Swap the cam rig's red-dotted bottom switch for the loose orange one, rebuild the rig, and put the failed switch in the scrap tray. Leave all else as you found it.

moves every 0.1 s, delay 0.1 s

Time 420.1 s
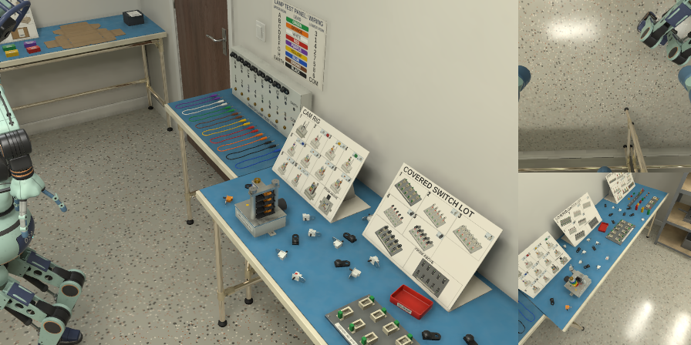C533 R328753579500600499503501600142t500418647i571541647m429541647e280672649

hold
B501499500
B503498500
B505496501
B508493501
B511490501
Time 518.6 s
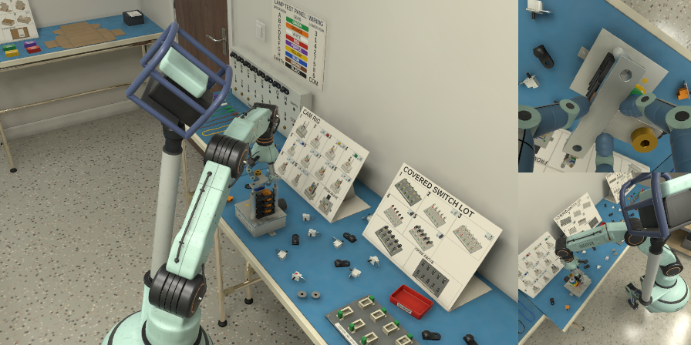C533 R503767646500600501447500584032t500476646i521512645m480512646e476694566

R521509453500487500500
R521511453500486500500
R520513454500486500500
R520515453499486500500
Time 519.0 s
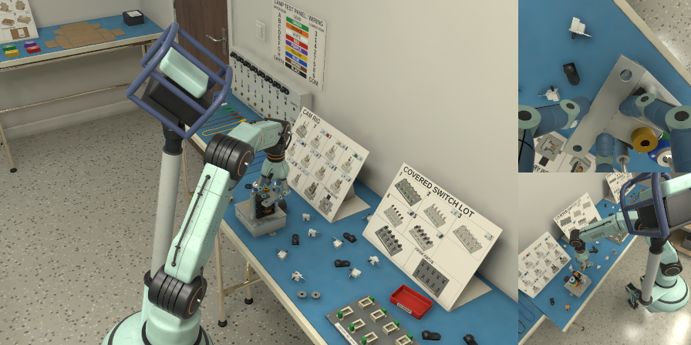C533 R512772626500600501431499572031t500476646i521512645m480512646e478685552

R520517454499487500500
R519519456500487500500
R519521456500486500500
R519522457500486500500
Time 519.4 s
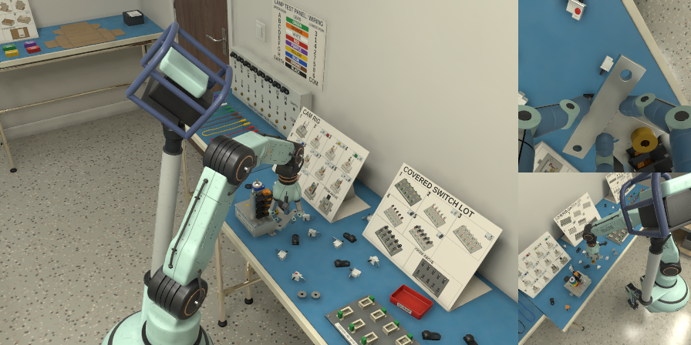C533 R521780606500600501417499556031t500476646i521512645m480512646e479681541

R519523457499486500500
R519523457499487500500
R519523458500487499500
R518523458500486499500
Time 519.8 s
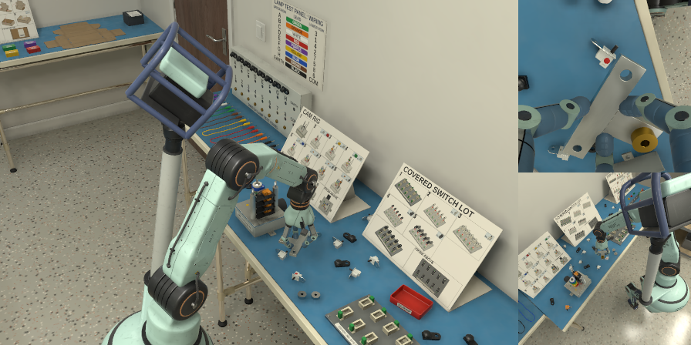C533 R530790587499600501407499538031t500476646i521512645m480512646e481680534

R518522458500486500500
R518523458500487500500
R519523458499487499500
R516523463499488499500
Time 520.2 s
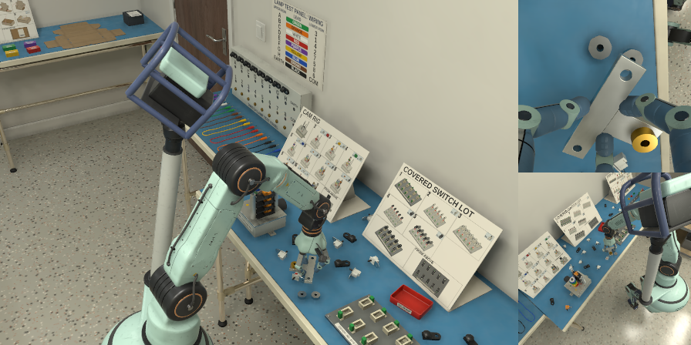C533 R538801569499600501402499518031t500476646i521512645m480512646e485680530

R511523473500491500500
R507522485500495500500
R503519494
R500513499
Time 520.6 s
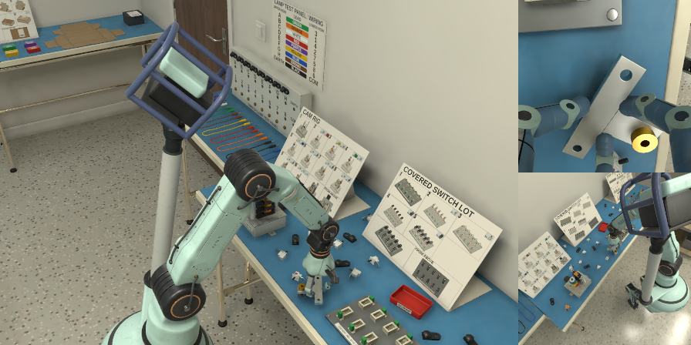C533 R542811558499600501400499506031t500476646i521512645m480512646e492684528

hold
hold
R500500500
R500500500
R500500500t500507497i492495496m508494496
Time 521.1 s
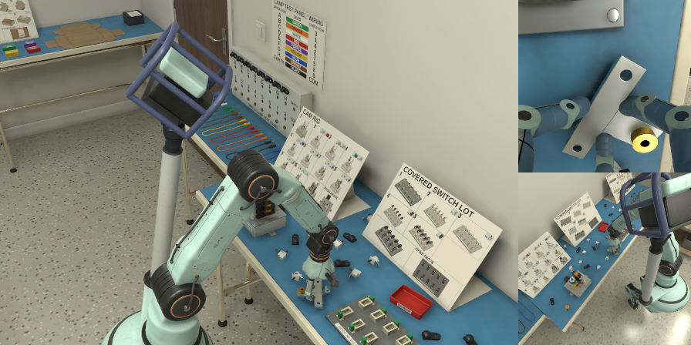C533 R542813558500600501400500506031t500476646i521512645m480512646e494685529

Rt500501500i499500500m501500500
Rt500498500i502501500m498501500
Rt500496500i503502500m497502500
Rt500490500i508505500m491505500
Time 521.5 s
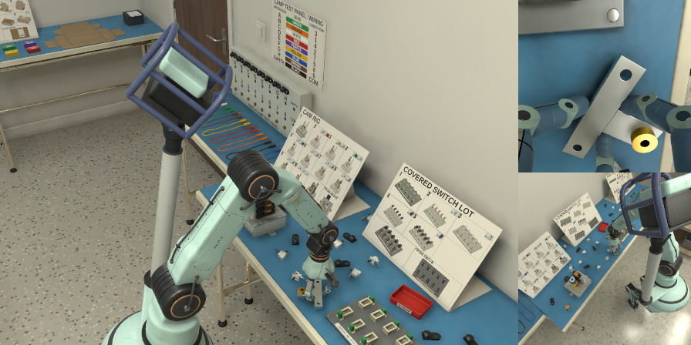C533 R542813558500600501400500507035t500474646i522513646m478513646e494685529

Rt500490500i510506500m490506500
Ri507504501m492504501
Rm497502501
Rt500500501
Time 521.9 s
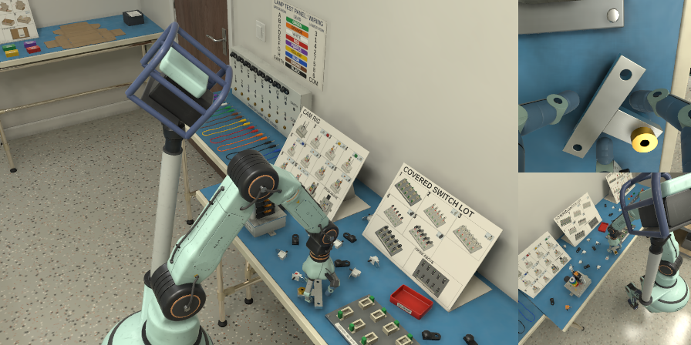C533 R542813558500600501400500507056t500464646i531518646m469518647e494685529

hold
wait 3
R500492500
R500483500
R500480500
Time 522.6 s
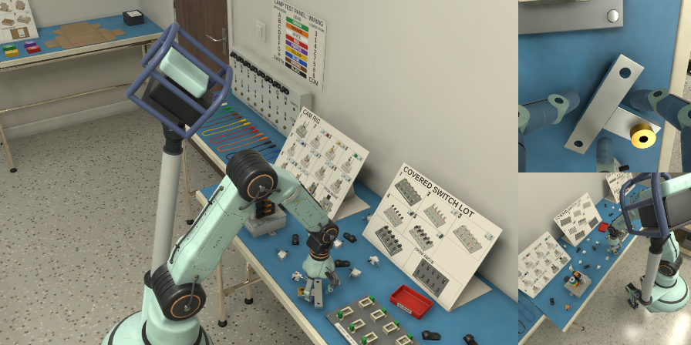C533 R542811559500600501400500507056t500465647i531518646m469518647e493684529

R500482500
R500489500
hold
hold
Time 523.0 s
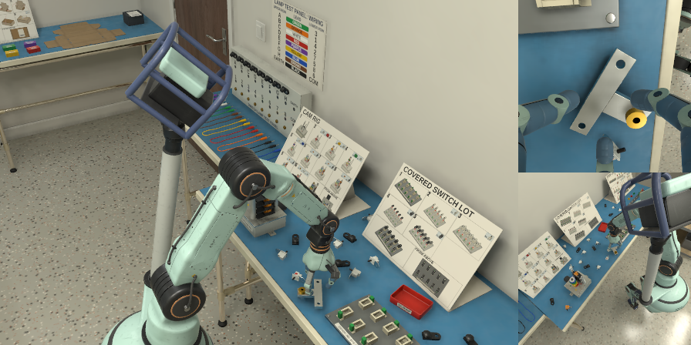C533 R542805558500600501400500507056t500465647i531518646m469518647e489682527

R495492512504520504500t500494499i504503500m495502499
R490485525509541508500t500482499i515509500m485508499
R488483530510548512500t500472500i524514500m475514500
R488484529509547515500t500465500i531518500m469518500
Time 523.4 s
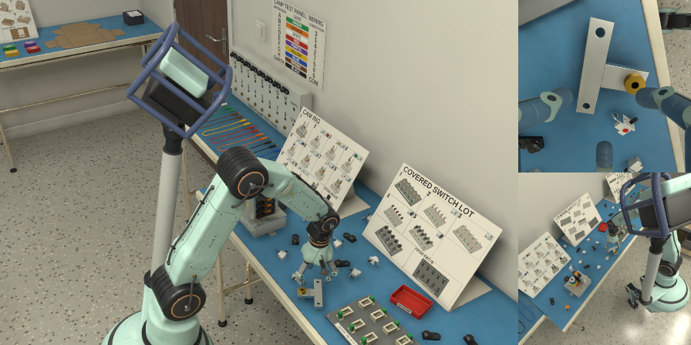C533 R539801566494599510411490544075t500453646i539523647m461522647e487681526

R489483529508547517500t500471500i528516499m473516499
R488483530507547519500i518510499m483510499
R488484530506546522500t500492499
R488484529504545524500t500497500
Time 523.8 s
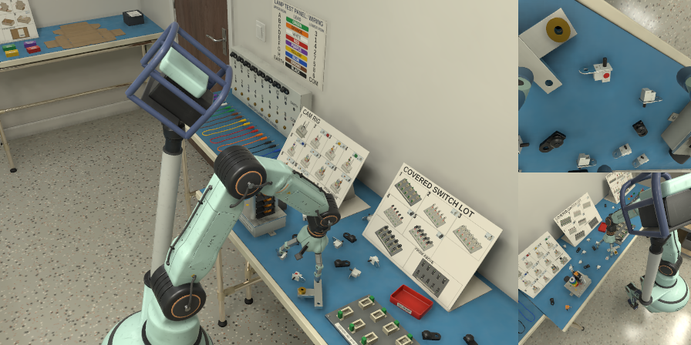C533 R533793579483594530466466587142t500420647i570541646m430540647e486680526

R488484529503543526500
R488483530502542528500
R488484530500540531500
R488485530498538534500
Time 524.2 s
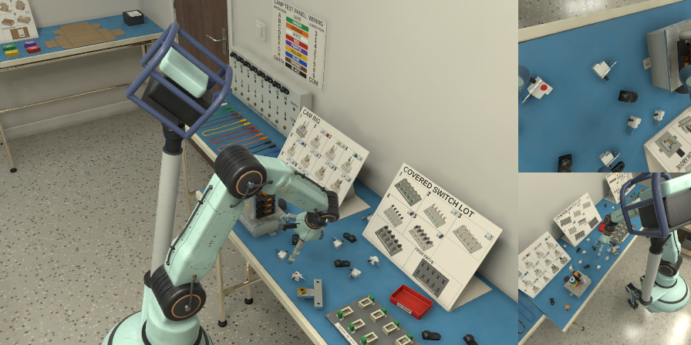C533 R528786593473584548539465585142t500418647i571541646m429541647e486680527

R488485530497536536500
R488485530496534537500
R487487531495533538500
R487488532494532540500
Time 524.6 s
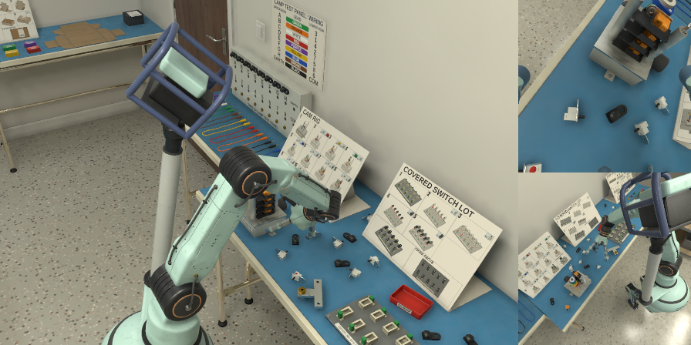C533 R522779606461569561586504550142t500418647i571541646m429541647e489682529

R487489532494531541500
R487490531494529540500
R486491531493527542500
R486492532492525544500
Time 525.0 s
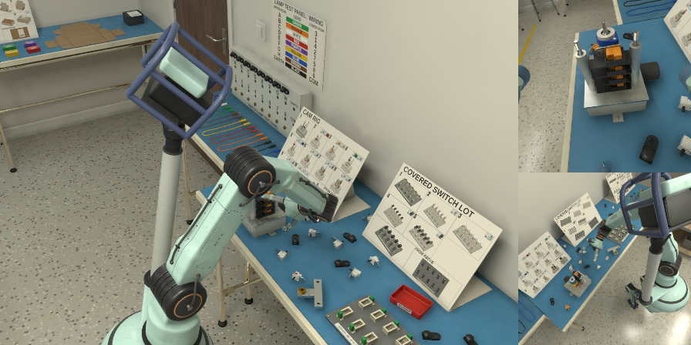C533 R516773621456549575579561507142t500418647i571541646m429541647e492685533

R486493533492521546500
R485494534492517545500
R483500536494511532500
R481504535497506518500
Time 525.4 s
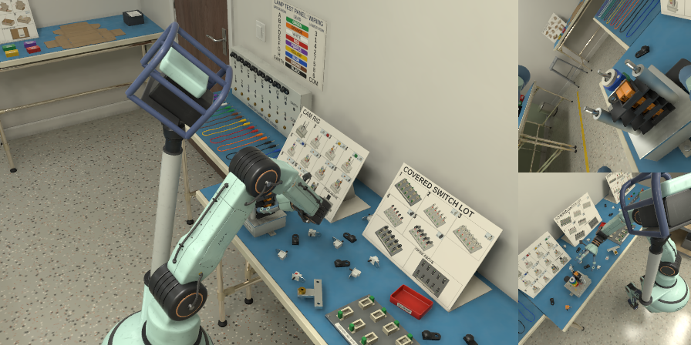C533 R510770636453529583524595480142t500418647i571541646m429541647e495689540

R487504522499503509500
R495502508
hold
hold
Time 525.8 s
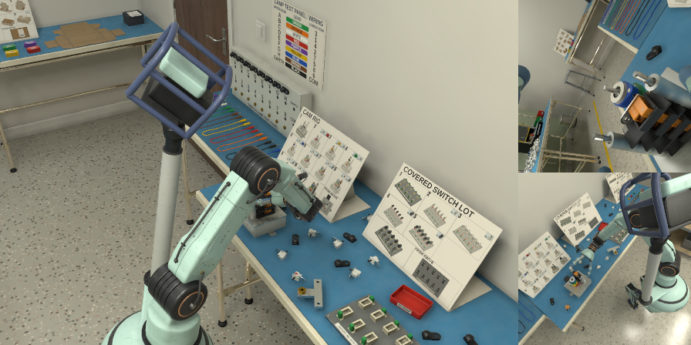C533 R505771643453525584512597478142t500418647i571541646m429541647e495692546

R497503505
R494506511500499499500
R493507513
R494506512499499499500
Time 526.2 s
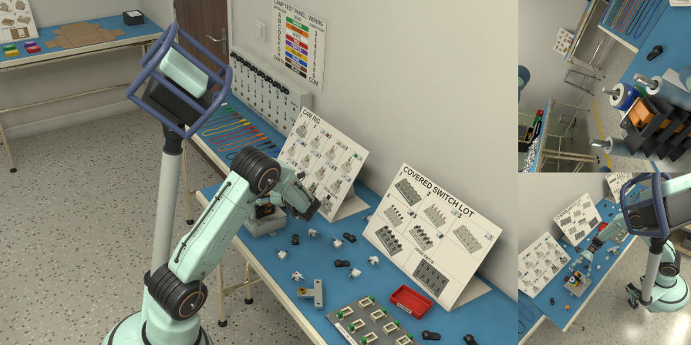C533 R504772647452525584513597478142t500418647i571541646m429541647e495693548

R497503507
R499500502500500500500
hold
hold
R500501501t500506500i494497500m505497500
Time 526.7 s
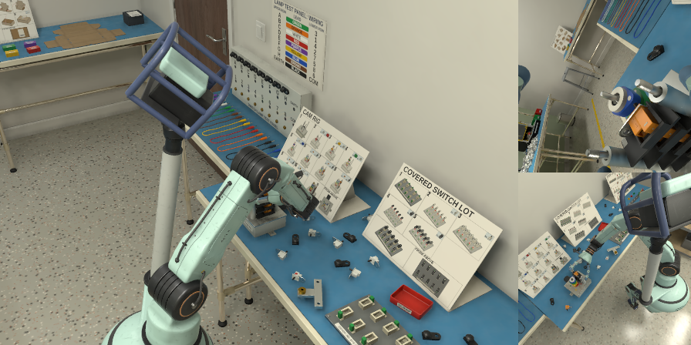C533 R502773649452526584514597478142t500418647i571541646m429541647e495694550

R499501502t500512500i489494500m510494500
Rt500511500i490494500m510494500
Rt500509500i490495500m509495500
Rt500506500i501501500m499501500
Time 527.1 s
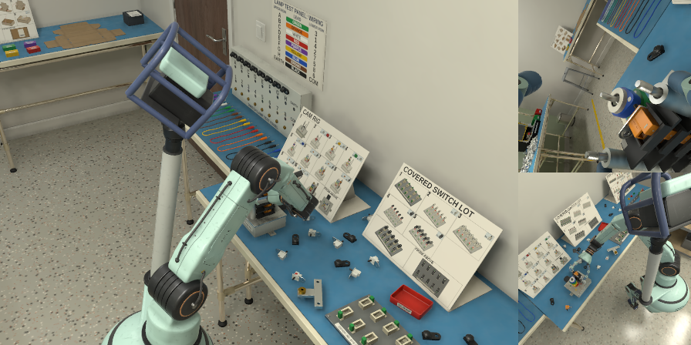C533 R502774650452526584514596478127t500429647i562536646m437535647e495694550

Rt500506499
Rt500506499
Rt500503500i498499500m502500500
Rt500497501i492495501m508496501
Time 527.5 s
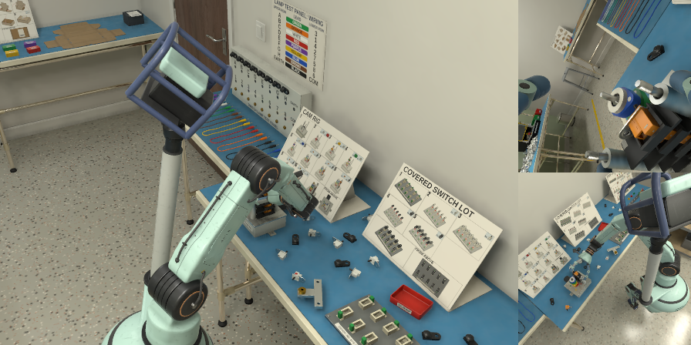C533 R502773649452526584514597478124t500437646i564537647m436537647e495694550

Rt500498500i496498500m504498500
Ri500501500m499500500
Ri500501500
Rt500501500
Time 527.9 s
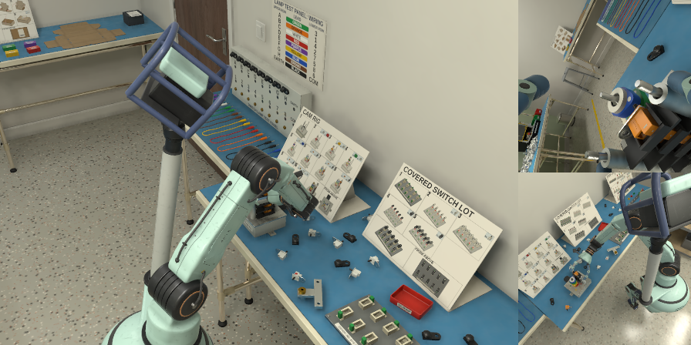C533 R502774649452526584514597478124t500435647i563536646m437536646e495694550

Rt500501500
hold
Rt500499500i495497501m504498501
Rt500504501i488493502m512494502
Rt500510502i481489503m519490503
Rt500512501i479489502m520489502
Ri480491502
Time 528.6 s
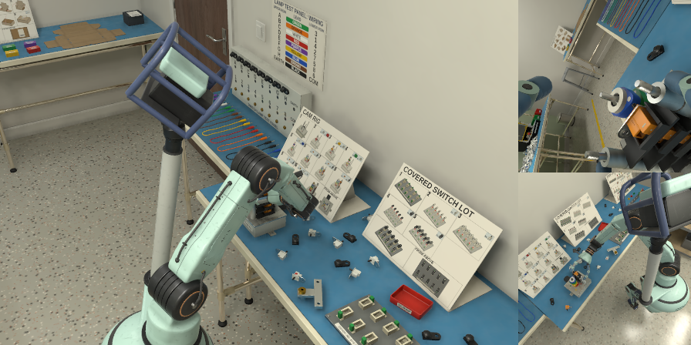C533 R502774649452526584514596478117t500440647i561532647m438534647e495694550

R499500501m519492502
hold
hold
hold
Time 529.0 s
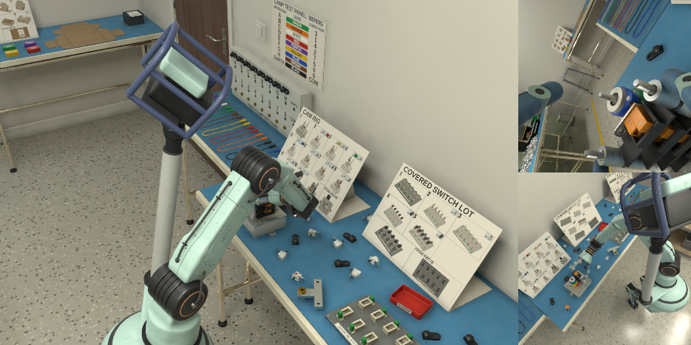C533 R502774649452527583514596477109t500448648i561529647m439530647e495694550

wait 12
R500499499
R501496498
R501483498
R500469498
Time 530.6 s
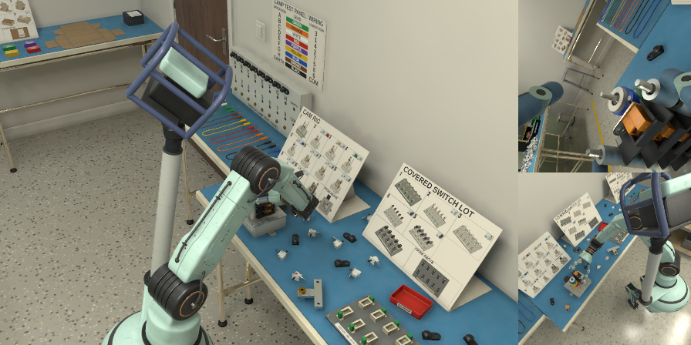C533 R503772649452526583514596477108t500448648i560528647m439529647e495694550

R500462499
R500464497
R500478485500501500500
R500496472500503500500m519496502
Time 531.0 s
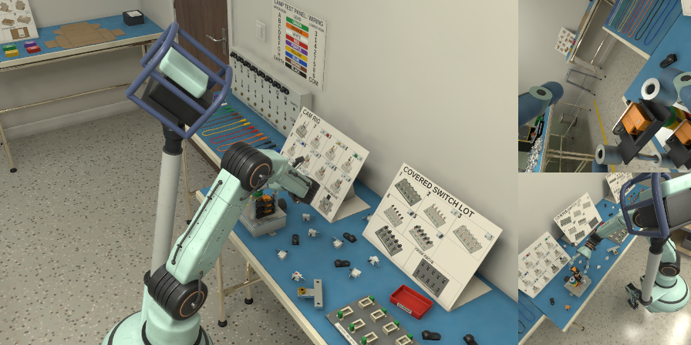C533 R503757647452526584514596477108t500448648i560528647m439529647e490687544

R500515466500504500500
R499530467500504500500
R499540473500503501500
R499545479500503500500
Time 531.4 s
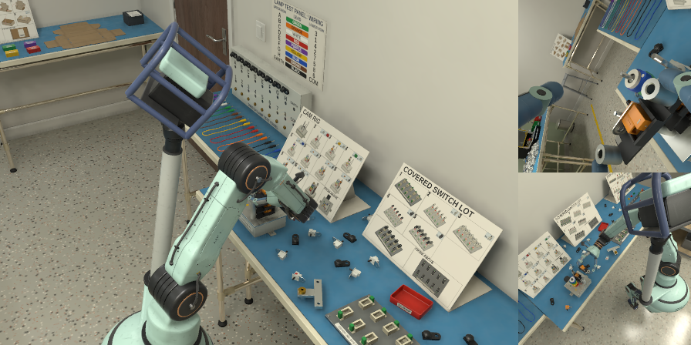C533 R503766633457526587512597477108t500448648i560528647m439529648e488684537

R500548484500504500500
R500549487500504500500
R500548489499504500500
R499547489499504500500
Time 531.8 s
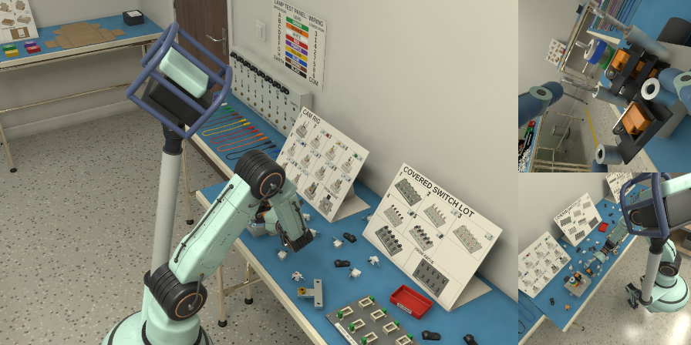C533 R503787626462526589510597477108t500448648i560528647m439529648e498692542

R499538492
R500530496500501500500
R500524498
R500519499
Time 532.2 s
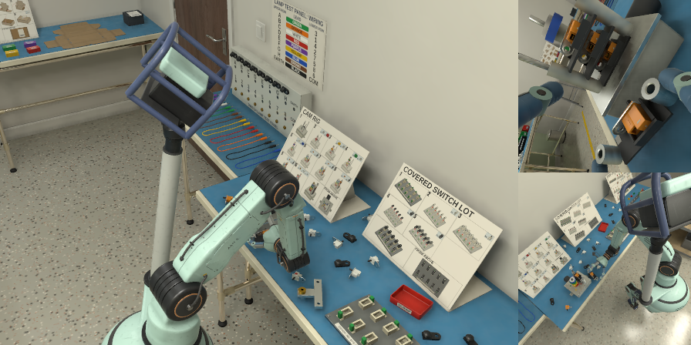C533 R503803623465525590510597476108t500448648i560528647m439529648e507703547

R500511500
hold
hold
hold
hold
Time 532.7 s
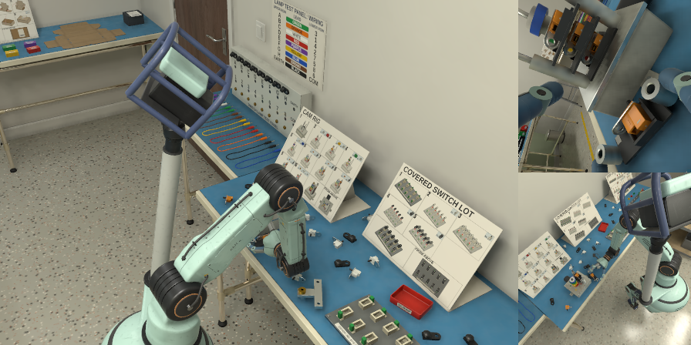C533 R503807623465526590510597476108t500448648i560528647m439529648e510707549

Rt500497501i485495502m515495502
Rt500486502i496501503m505501503
Rt500478500i508508500m493508500
Rt500477499i512511499m489510499
Rt500482497i510512497m490511497
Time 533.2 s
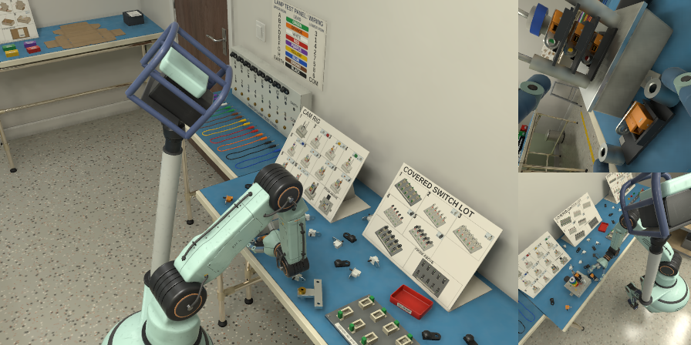C533 R503807623465526590510597476125t500431649i564532649m436533649e510707549

Ri505507498m495507498
Rt500496499m499503499
hold
hold
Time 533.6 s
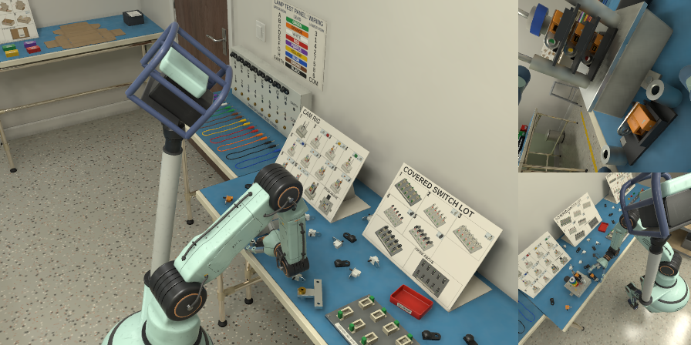C533 R503807623465526590510597476142t500418647i571541646m429541646e510707549

hold
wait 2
R502488493
R504475490
R504466504500498500500
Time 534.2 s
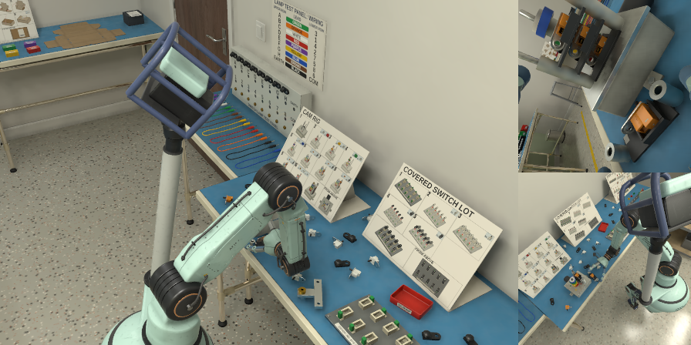C533 R503803622465526590510597476142t500418647i571541646m429541646e509706547

R504464523500495500500
R503462535500493500500
R503463538500493500500
R502464537500493500500
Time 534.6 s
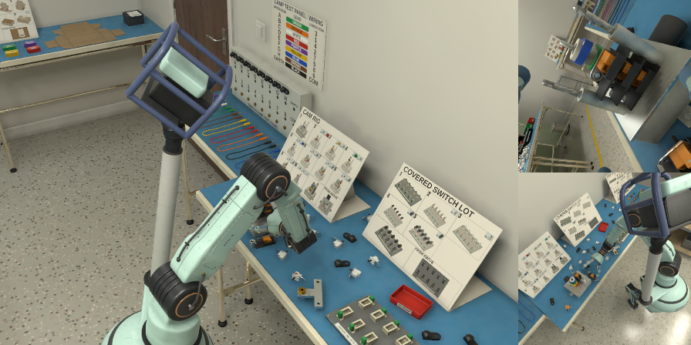C533 R505787632458526587512596476142t500418647i571541646m429541646e501697545

R501468537500494500500
R497487533501496500500
R492506525
R494509514
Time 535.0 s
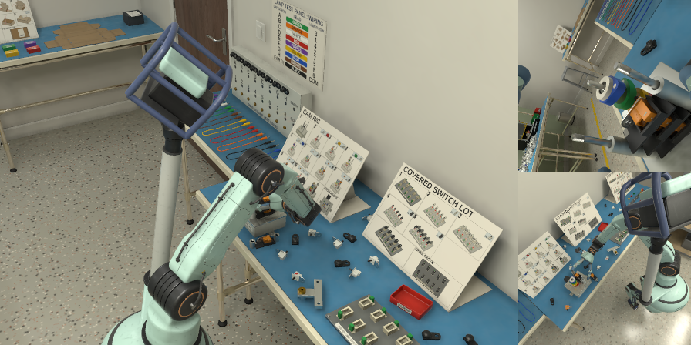C533 R503778647451526583514596477142t500418647i571541646m429541646e497696550

hold
hold
hold
R499501501t500506500i494497500m506497500
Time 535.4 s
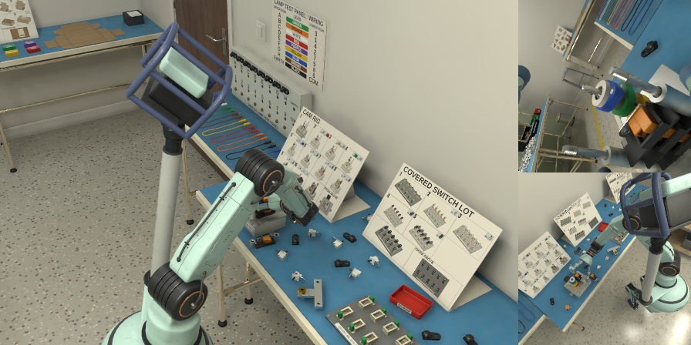C533 R503780649452526584513597478142t500418647i571541646m429541646e498698552

R498501501499500500500t500512500i489494500m511494500
Rt500511500i490494500m510494500
Rt500509500i490494500m510494500
Rt500506500i501501500m499500500
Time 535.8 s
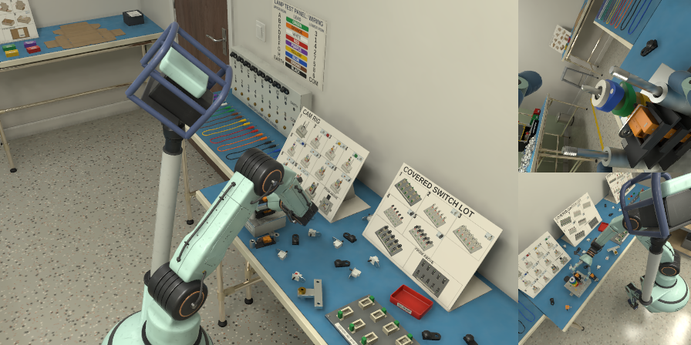C533 R502780649452526583513596477127t500429647i563536646m438535647e497698552

Rt500506499m499501500
Rt500505499
Rt500503500i498499500m502500500
Rt500498501i491495501m508496501
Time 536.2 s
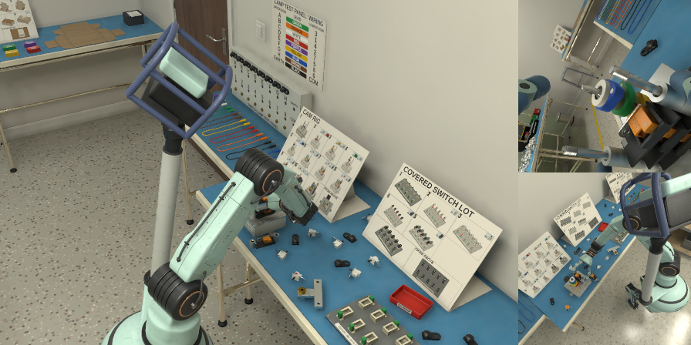C533 R502780649452526583513596477123t500437646i564537646m438536646e497698552

Rt500499500i496497500m504498500
Ri500501500m501500500
Ri501501500m500501500
Rt500501500
hold
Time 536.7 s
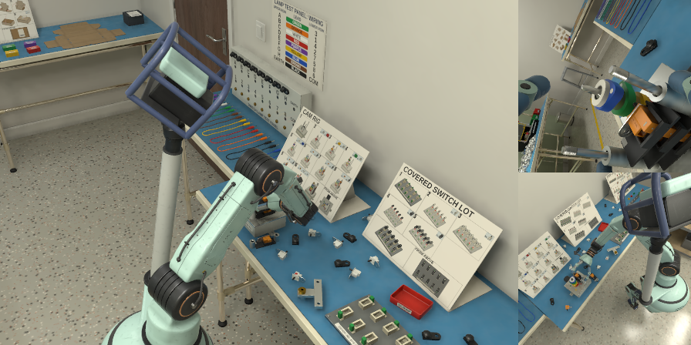C533 R502780649452527583513596477122t500436647i563536646m439535646e497698552

Rt500501500
Rt500499500i495498501m505497501
Rt500504501i487493503m512493502
Rt500510501i480489503m519489502
Rt500512501i479488503m521489502
R499500501
Ri480492502
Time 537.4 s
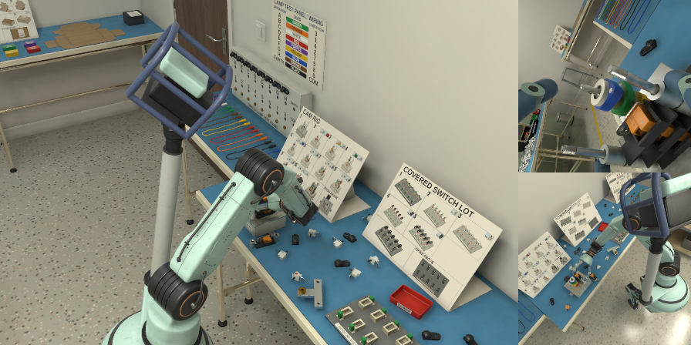C533 R502780649452527583513596477111t500445648i561532647m440531647e497698552

Rt500501500
R499499502
hold
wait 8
R500499500
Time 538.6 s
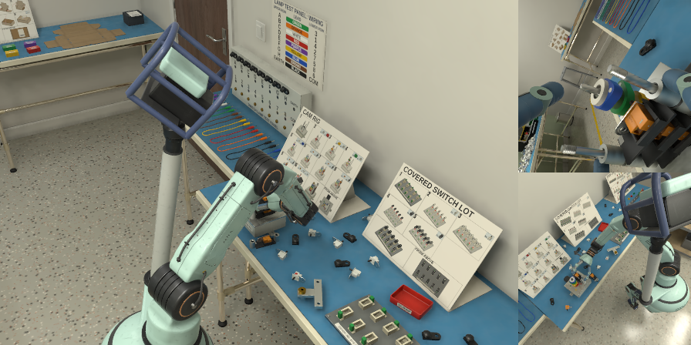C533 R502780649452527583514596477108t500449648i561531647m441530647e497697552

R501495498
R501483498
R500471499
R500463500
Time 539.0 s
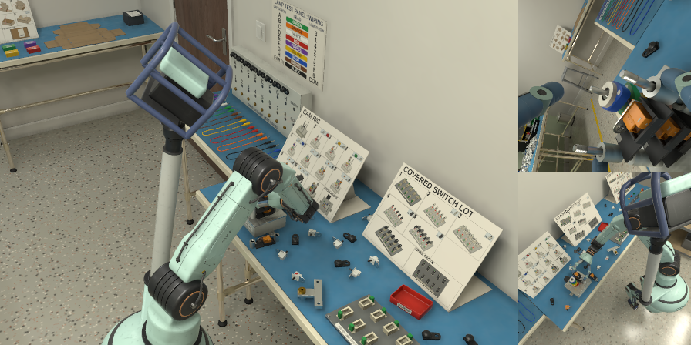C533 R503775648452527583513596477107t500449648i561529648m441528647e496696551

R500460500
R500459500
R502463499
R511481492501501500500
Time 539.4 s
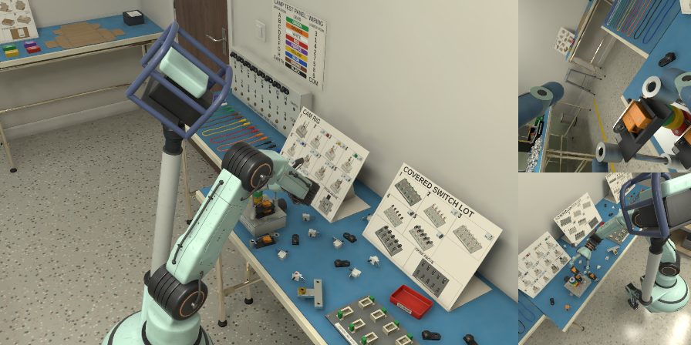C533 R503758648452527583514596477107t500449648i561529648m441528647e490688544

R520503484501502501500
R525520479500503501500
R528531477500503500500
R528536476500503500500
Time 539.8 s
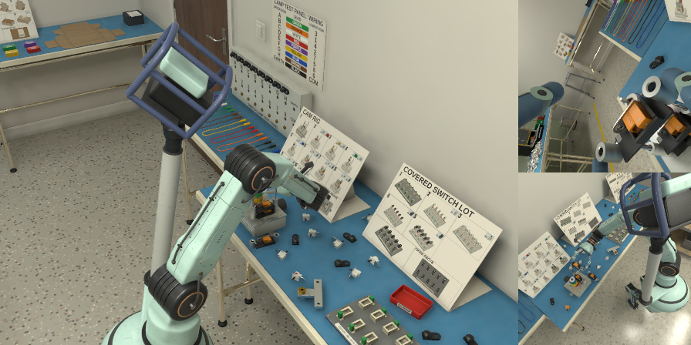C533 R512761641455526585512597477107t500449648i561529648m441528647e492688541

R528537477500503500500
R527536477500503500500
R527536477500503500500
R528536477500503500500
